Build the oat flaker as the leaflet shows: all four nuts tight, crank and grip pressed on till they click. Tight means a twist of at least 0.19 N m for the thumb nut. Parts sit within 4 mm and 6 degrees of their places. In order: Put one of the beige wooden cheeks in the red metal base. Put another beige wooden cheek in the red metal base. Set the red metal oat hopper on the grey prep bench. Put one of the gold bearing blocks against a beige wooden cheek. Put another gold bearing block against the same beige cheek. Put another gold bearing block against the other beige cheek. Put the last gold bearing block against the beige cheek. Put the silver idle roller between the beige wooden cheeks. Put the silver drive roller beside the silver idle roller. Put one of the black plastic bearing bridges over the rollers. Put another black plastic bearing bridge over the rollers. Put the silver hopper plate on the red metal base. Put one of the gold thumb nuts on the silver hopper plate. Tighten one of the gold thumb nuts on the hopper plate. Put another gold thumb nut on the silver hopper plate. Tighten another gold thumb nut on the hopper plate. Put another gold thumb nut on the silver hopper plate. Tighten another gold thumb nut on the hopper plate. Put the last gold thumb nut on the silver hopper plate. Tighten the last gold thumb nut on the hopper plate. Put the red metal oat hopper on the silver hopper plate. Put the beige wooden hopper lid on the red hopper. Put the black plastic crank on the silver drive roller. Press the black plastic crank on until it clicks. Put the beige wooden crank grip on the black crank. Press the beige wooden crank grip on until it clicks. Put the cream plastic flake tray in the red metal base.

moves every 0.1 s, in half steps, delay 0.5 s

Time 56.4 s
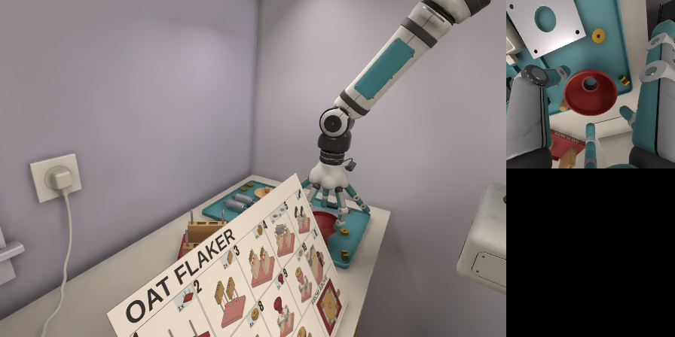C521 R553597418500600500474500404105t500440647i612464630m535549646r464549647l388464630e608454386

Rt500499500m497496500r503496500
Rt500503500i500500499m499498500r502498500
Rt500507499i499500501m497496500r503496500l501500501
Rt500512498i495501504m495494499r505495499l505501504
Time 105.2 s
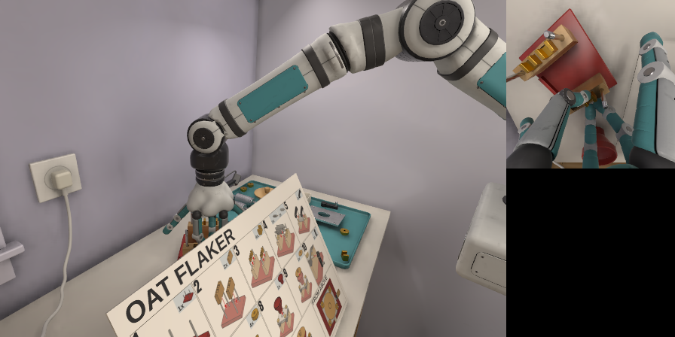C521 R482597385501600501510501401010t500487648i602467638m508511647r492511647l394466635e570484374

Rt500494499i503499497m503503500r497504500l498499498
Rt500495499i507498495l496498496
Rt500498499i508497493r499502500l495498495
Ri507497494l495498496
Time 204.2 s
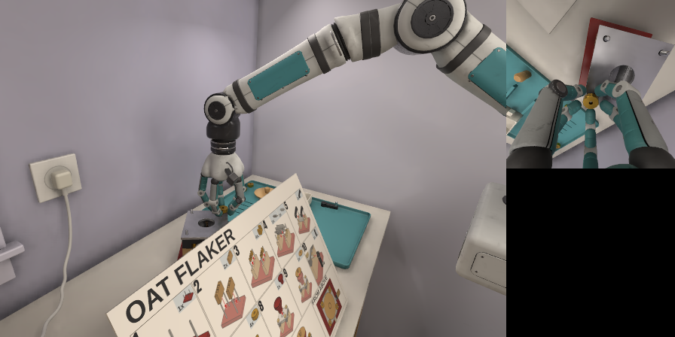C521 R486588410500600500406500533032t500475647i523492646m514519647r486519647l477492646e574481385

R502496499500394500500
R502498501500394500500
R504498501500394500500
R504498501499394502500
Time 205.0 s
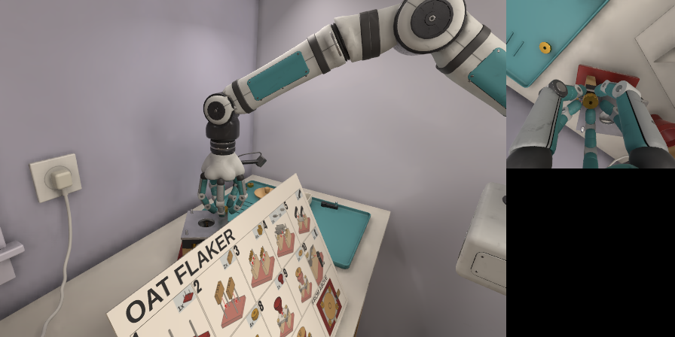C521 R485588410501600500458501409032t500475647i523492646m514519647r486519647l477492646e574481385

R504498501500404500500t500505500i495501500m497496500r503496500l505502500
R502498499500416500500t500505500i495501500m497496500r504496500l505502500
R502498499500446500500t500501500i495501500m498498500r501500500l500500499
R504498499499482502500t500503498i497501498m498497498r503497498l503502498
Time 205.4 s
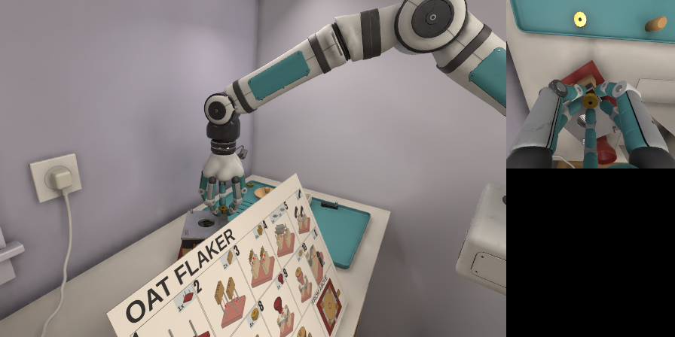C521 R485588410500600500534500406031t500476647i522493646m514519647r486519647l478492647e574481385

R504500499499528502500t500506496i493502495m495493495r505493495l508503495
R502498499500564500500t500510495i489504493m493490493r508489493l513505494
R502498501500588500500t500507497i492503496m494493496r506492495l510503496
R502498501500600500500t500508497i492504496m494493496r505491495l510503496
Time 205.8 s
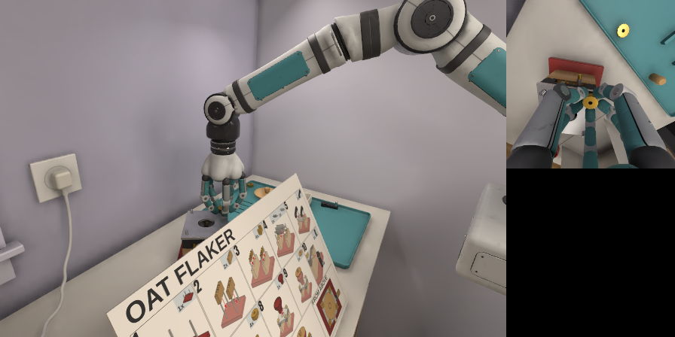C521 R485588410500600500586500449023t500481648i518494647m511516648r488516648l481493648e574481385

R504496501500604500500t500508496i490504495m492492494r505489494l511503494
R504498501500606500500t500509495i489505494m491491493r506488493l512504493
R502498499500606500500
R502496499500606500500
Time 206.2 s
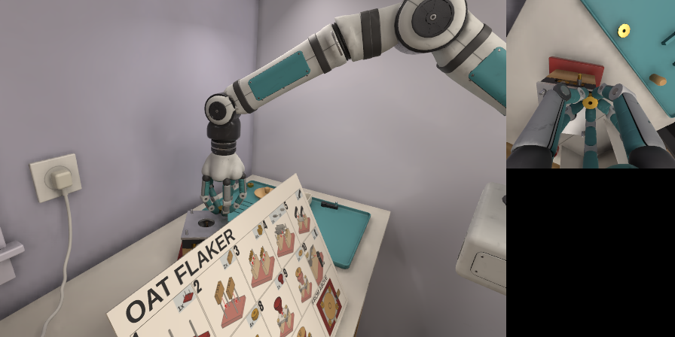C521 R486588410500600500567500426021t500481647i517494646m511514646r489515647l482494646e574481385

R502496501500606500500
R502496501500606500500
R502496501500606500500
R504496501500608500500
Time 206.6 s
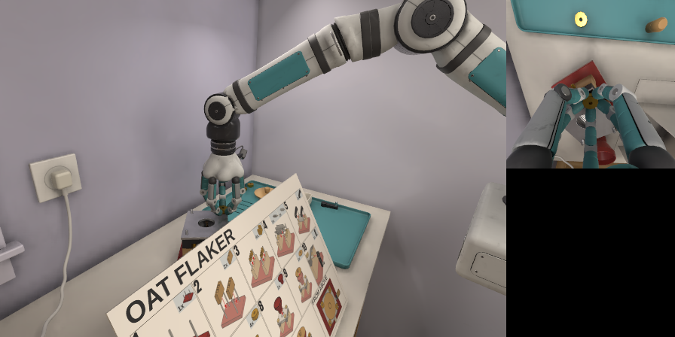C521 R486588410500600500487500401021t500482646i517494646m511514646r489515647l482494646e574481385

R504496501500608500500
R504498501500606500500
R504498501500606500500
R504496501500606500500
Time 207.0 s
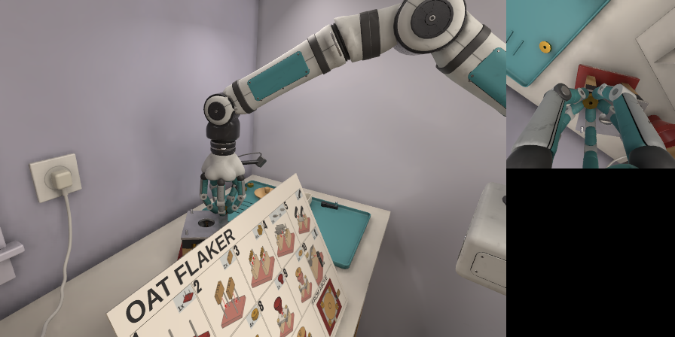C521 R486588410500600500427500432021t500482646i517494646m511515646r489515647l482494646e574481385

R504496501500606500500
R504496501500606500500
R504496501500606500500
R504496501500606500500
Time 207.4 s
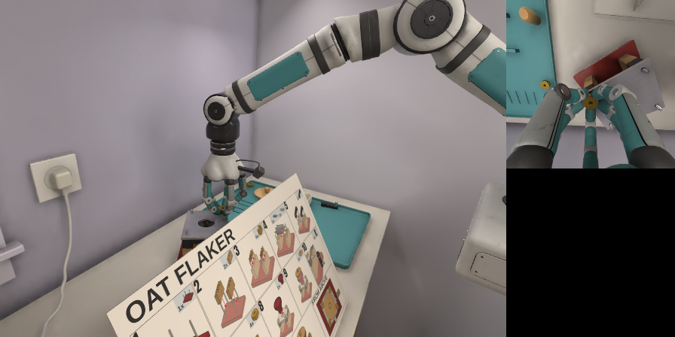C521 R485588410500600500400500504021t500482646i517495646m511515646r489515647l482494646e574481385

R504496501500606500500r506487493
R504498501500606500500
R504496501500606500500
R504496499500606500500
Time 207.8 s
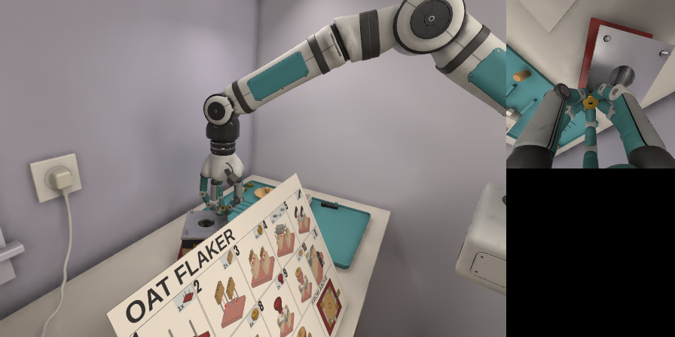C521 R485588410500600500432500573021t500482646i517495646m511515646r489515647l482494646e574481385

R504496499500606500500
R504496499500606500500
R504496499500606500500
R504496499502606501500
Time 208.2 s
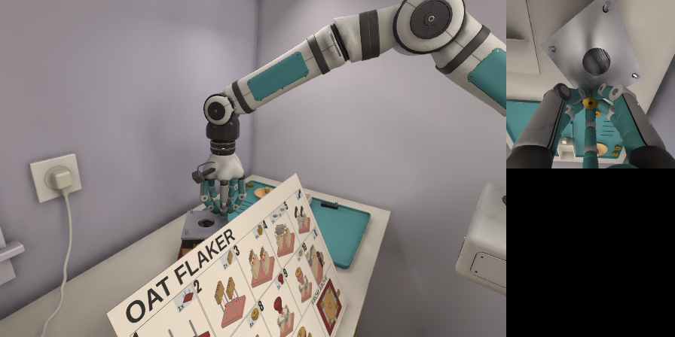C521 R485588410500600499504501600021t500482646i517495646m511515646r489515647l482494646e574481385

R504498499502602501500t500505498i494502497m496495497r503494497l506502497
R504496499500592500500t500501500i500501500m500500501r501500500l501500500
R504496499500566500500t500499500i501500500m500501500r500501500l499500500
R502498499500532500500m500501500r499501500
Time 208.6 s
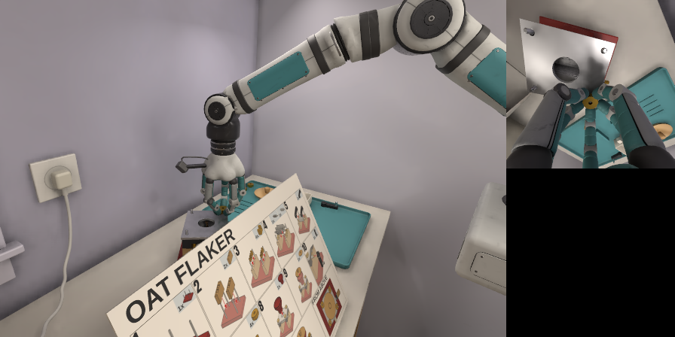C521 R485588410500600499580500561021t500482646i517494646m511515646r489515647l482494646e574481385

Rt500499499i501500499m500501499l499500499
Rm500501499r499501499
Rt500496500i504499500m502504500r497503500l497499500
Rt500497500i504499500m502503500
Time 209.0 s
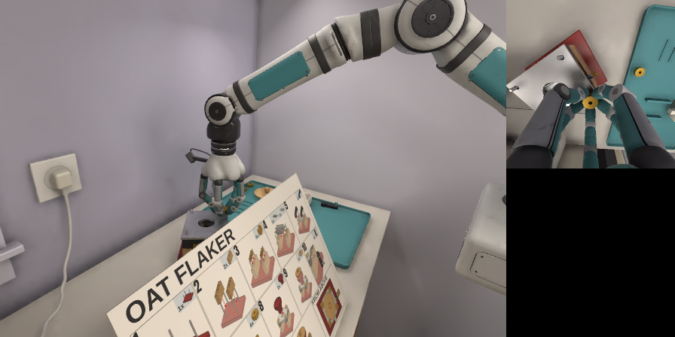C521 R486588410500600500600500500023t500480647i518494647m512515647r489516647l481493647e575481385

R504498501500494500500i503500500r498502500
R504498501500466500500i501500500r499501500
R502498501500434500500l499500500
R502496501500412500500
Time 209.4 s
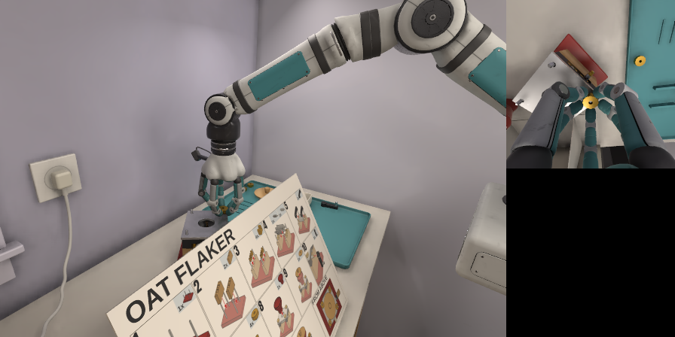C521 R486588410500600500600500496028t500477647i521493646m513518646r487518647l479493646e574481385

R502496501500400500500
R502496501500394500500
R502498501500394500500
R504498499500394500500
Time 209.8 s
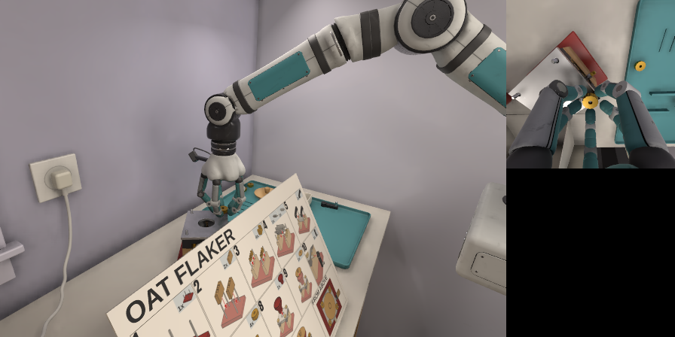C521 R486588410500600500598500521032t500476647i523493646m514519646r486519647l478492647e574481385

R504498499498394499500
R502498501498394499500
R502498501500394500500
R502498501500394500500
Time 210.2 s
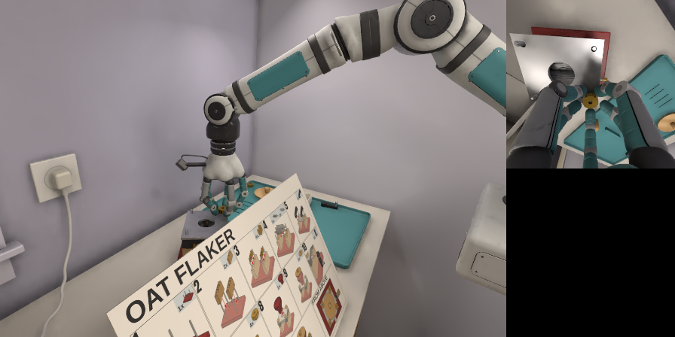C521 R485588410500600500556500583032t500476647i523493646m514519646r485519647l477492647e574481385

R502496499500394500500
R504498501500394500500
R504498501500394500500
R502498501500394500500
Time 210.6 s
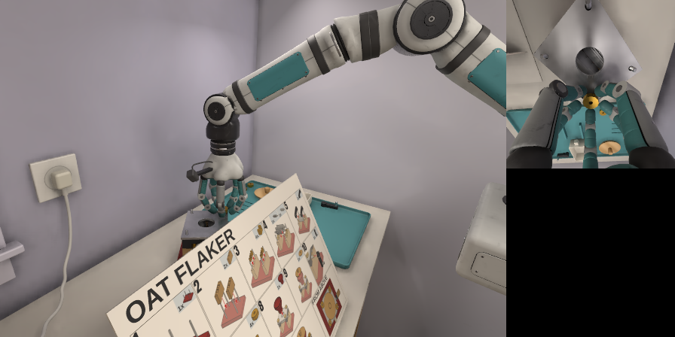C521 R485589410501600500481500598032t500476647i523493646m514519646r485519647l477492647e574481385

R502496499500394500500
R502498499500394500500
R502498501500394500500
R504498501500394500500
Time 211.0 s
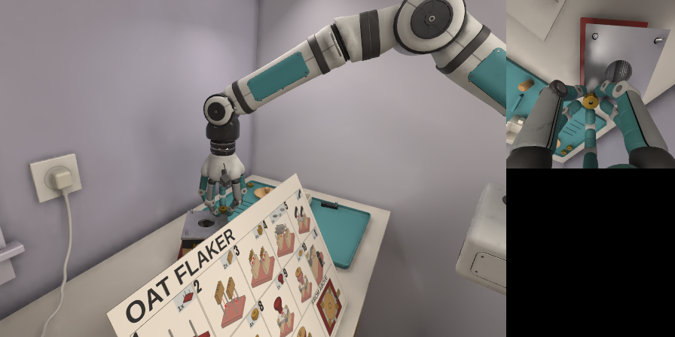C521 R486588410500600501412500548032t500476647i523493646m514519646r485519647l477492647e574481385

R504496501500394500500
R502496501500394500500
R502498501500394500500
R502498499500394500500
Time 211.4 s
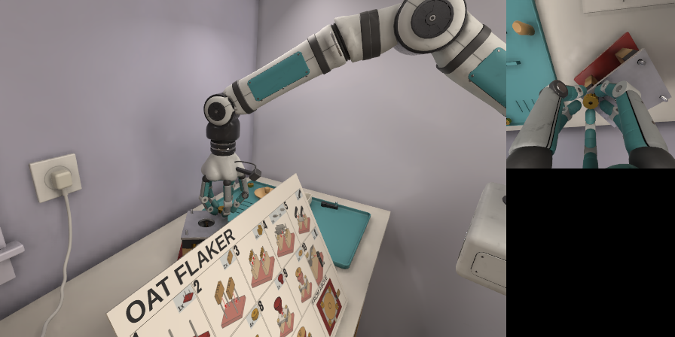C521 R485589410500600501402500481032t500476647i523493646m514519646r485519647l477492647e574481385

R504498499500394500500
R502498499500394500500
R502498501500394500500t500501500m499500500r501499500l501500500
R502498501500394500500t500504500i497501500m497497500r503496500l504502500
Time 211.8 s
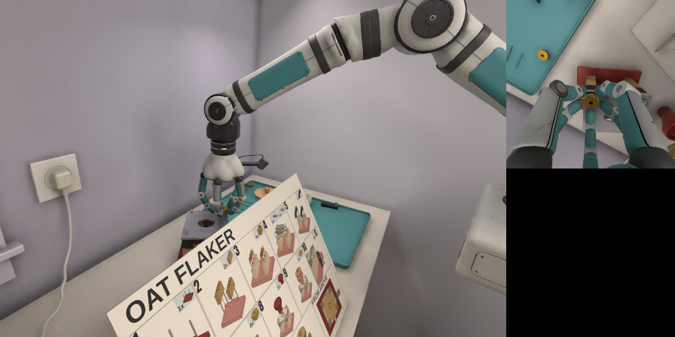C521 R485588410500600500453500412032t500476647i523493646m514519646r485519647l477492647e574481385

R504498501500394500500t500505500i496501500m497496500l505502500
R504498501500400500500t500505500r504496500l505502500
R502496501499410502500t500505500i496501500m497496500r504496500l505502500
R502496499499438502500t500500499i496501501m499498500r501499500l501500500
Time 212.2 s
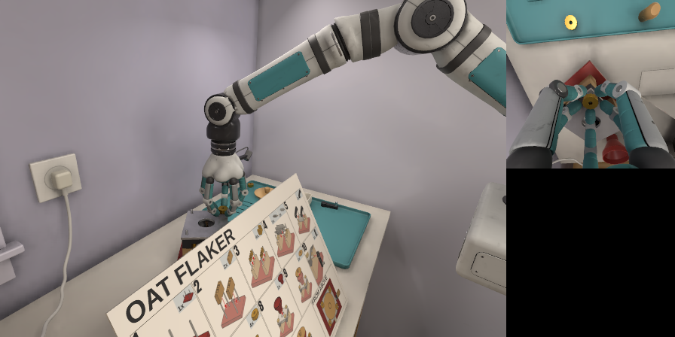C521 R485588410500600500519500402032t500476647i523493646m514519646r486519647l477492647e574481385

R504498499500472500500t500499499i496501500m500500499
Rt500506497i494502497m495493496r506492495l509503496
Rt500515493i485505490m490485490r513484489l519508489
Rt500518492i481506487m487482488r515480486l523509486
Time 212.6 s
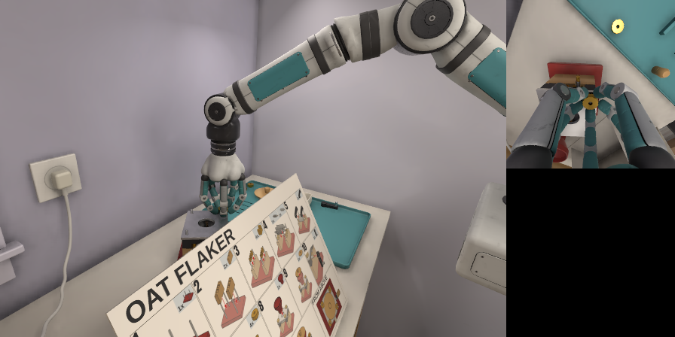C521 R485588410499600500583500445023t500481647i519494647m512516647r488516648l482494648e574481385

Rl522509486
Rm487483488
R504496501500520500500t500518490i479507486m486481486r515478484l524510484
R504496501500554500500t500520488i476508483m484479483r516476481l526511481
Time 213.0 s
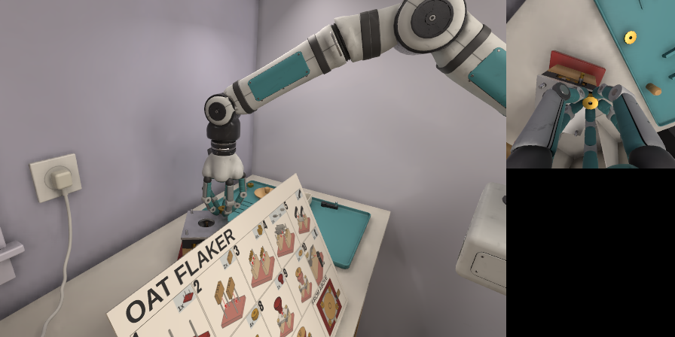C521 R485589410500600500587500450021t500482646i517494646m511515646r489515647l483493647e574481385

R504496501500582500500t500522486i474509481m482477481r517474479l529511479
R504496499500598500500t500518489i478507485m484480485r515477483l525509483
R504496499500604500500t500521487i474509482m482477481r517473479l529511479
R502496499500606500500
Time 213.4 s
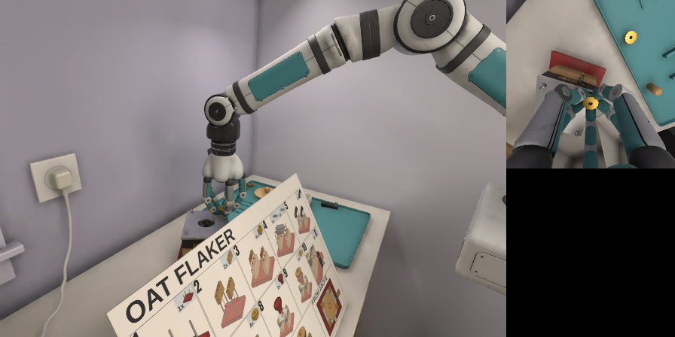C521 R485589410500600500584500446020t500483647i517494646m511514646r490515647l483494647e574481385

R502496499500606500500
R502496499500606500500
R502496501500606500500
R502496501500606500500
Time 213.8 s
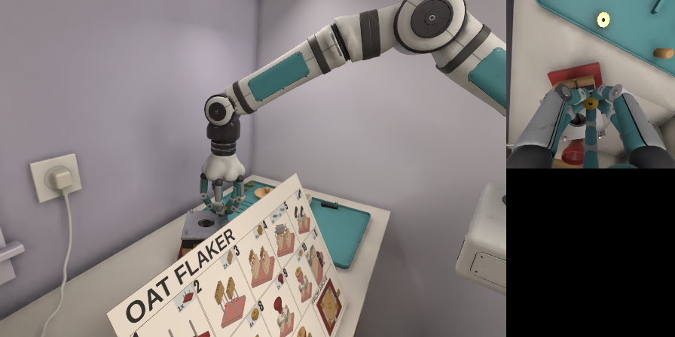C521 R485589410500600500531500405020t500483646i516494646m511514646r490515647l483494647e574481385

R502496501500606500500
R502496501499606502500
R502496501499606502500
R502496501500606500500i474509481r515473479
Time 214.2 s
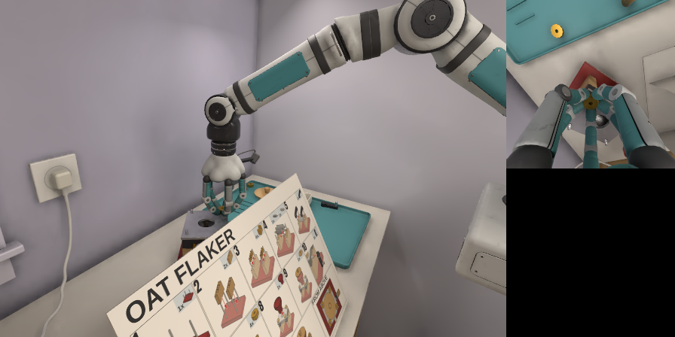C521 R486589410500600500446500416019t500483646i516495646m511514646r490515647l483494647e574481385

R502496501500606500500
R502496501500606500500
R502496501500606500500
R502496501500606500500
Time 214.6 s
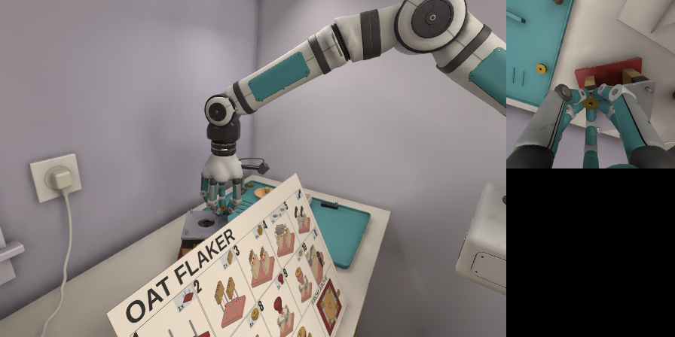C521 R486589410500600500402500478019t500483646i516494646m511514646r490515647l483494647e574481385

R502496501499606502500
R504496501499606502500
R504496501500598500500m481478481r515472479
R502496501500584500500t500516491i481508487m484485487r510477486l522507486
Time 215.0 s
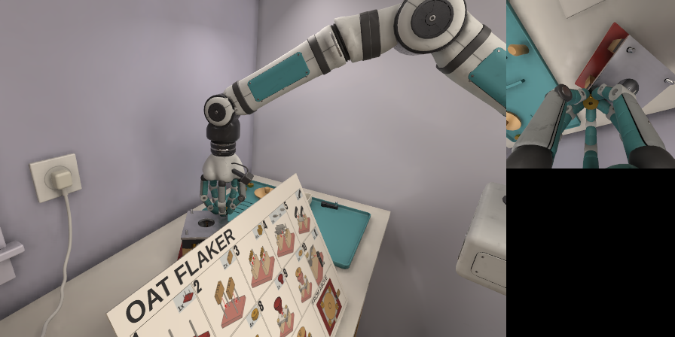C521 R486589410501600501415500553019t500483646i516494646m511514646r490515647l483494647e574481385

R502496501500564500500t500517490i480510486m481484486r511476484l524506485
R502496501500548500500t500519488i477511483m479482483r512474481l527506482
R502496501500544500500t500521487i475512481m478480481r514472479l529507480
R504496501499548502500i475513481
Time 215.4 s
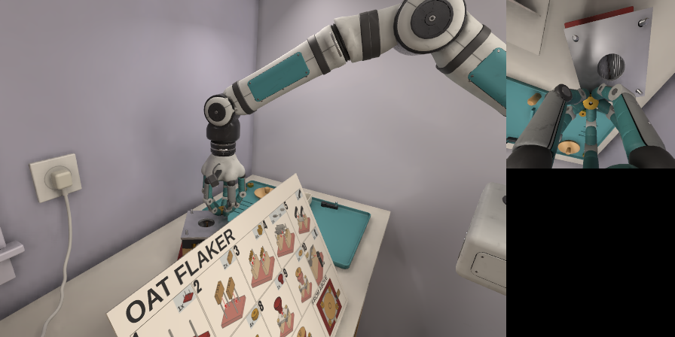C521 R486589410500600500466500594019t500483646i516493646m512513646r490515647l483496647e574481385

R504496501499552502500m477480480l529506479
R503496503500552500500r513471479l530505479
R501496502500552500500
R504496501500552500500i476514481m476481480l530504479
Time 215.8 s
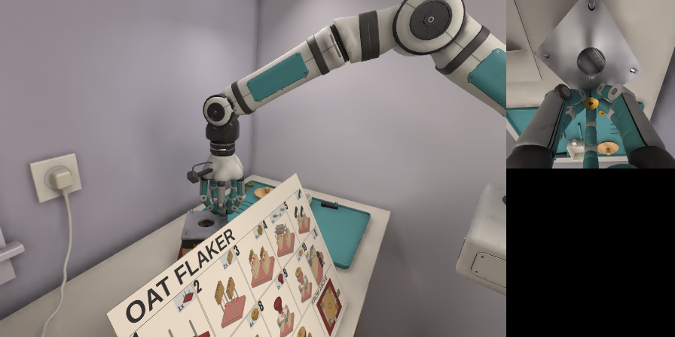C521 R485589410501600500506500600020t500483646i516493646m512513646r490515647l483496647e574482385

R504496501500546500500
R504496501502538501500i476516481m474482480l530503479
R504496501502524501500
Rt500516491i481513487m482484486r510477486l523503486
